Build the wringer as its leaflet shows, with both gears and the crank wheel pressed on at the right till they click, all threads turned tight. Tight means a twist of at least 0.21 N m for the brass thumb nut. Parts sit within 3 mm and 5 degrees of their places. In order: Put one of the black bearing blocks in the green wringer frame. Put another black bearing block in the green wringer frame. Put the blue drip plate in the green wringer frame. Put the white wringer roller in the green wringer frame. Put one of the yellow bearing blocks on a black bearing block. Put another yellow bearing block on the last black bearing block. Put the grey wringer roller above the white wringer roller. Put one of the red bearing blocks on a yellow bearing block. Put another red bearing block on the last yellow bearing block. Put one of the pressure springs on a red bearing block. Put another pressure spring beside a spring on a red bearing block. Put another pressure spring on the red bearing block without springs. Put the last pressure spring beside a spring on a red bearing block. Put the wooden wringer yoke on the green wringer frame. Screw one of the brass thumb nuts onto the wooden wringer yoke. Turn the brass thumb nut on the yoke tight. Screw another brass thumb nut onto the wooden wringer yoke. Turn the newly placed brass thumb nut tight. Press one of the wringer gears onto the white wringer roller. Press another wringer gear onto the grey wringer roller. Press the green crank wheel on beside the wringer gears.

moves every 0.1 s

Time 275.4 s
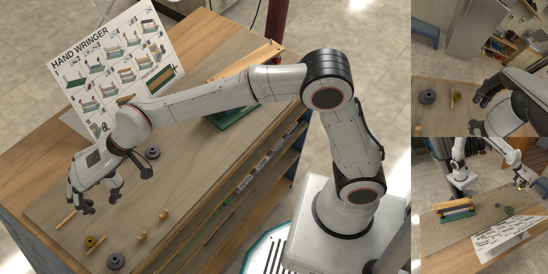C550 R439760413500600502406501465037t521537676i534595678m509596678r486557594l470556584e565659421

R480509476498482500500
R481509477498483500500
R483509479498484501500
R486507483499487501500
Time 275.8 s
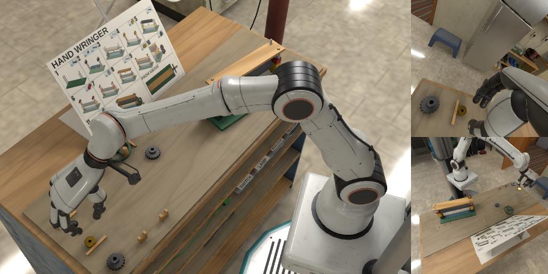C550 R431764404501600502417502444037t521537676i534595678m509596678r486557594l470556584e552667421

R492503491499493501500
hold
R501499501
hold
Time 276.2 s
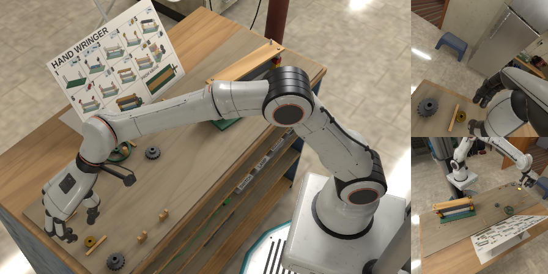C550 R428766400500600501423501437037t521537676i534595678m509596678r486557594l470556584e549669421

R501500500499500500500
hold
R502503500
R504512498
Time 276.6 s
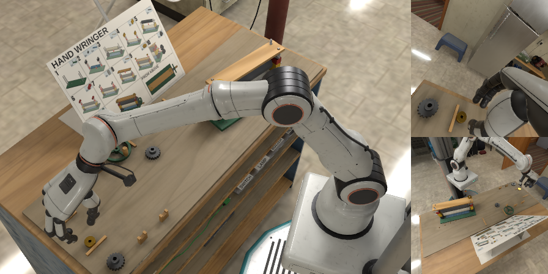C550 R428767400500600500423500437037t521537676i534595678m509596678r486557594l470556584e549670421

R506519496
R506521496
R505519498
R503515499
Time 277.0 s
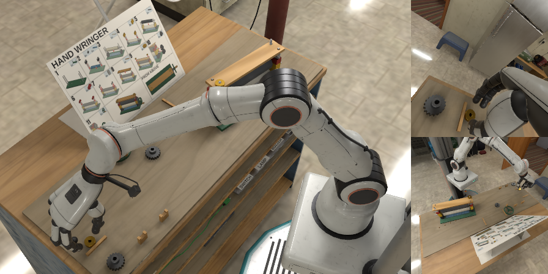C550 R430776398500600500423500436037t521537676i534595678m509596678r486557594l470556584e548671420

R502512500t500505500i499495500m500495500
R502510500
R501507501i500495500m500495500
Rt500498500i500495500m500495500
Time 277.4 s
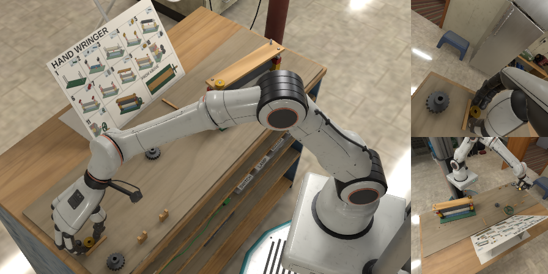C550 R430780398500600500423500437029t521541677i533591678m509592678r486557594l470556584e546672420

Ri500495500m500495500
Ri500495500m500495500
R502501501i500498500m500495500
Ri500500499m500495500
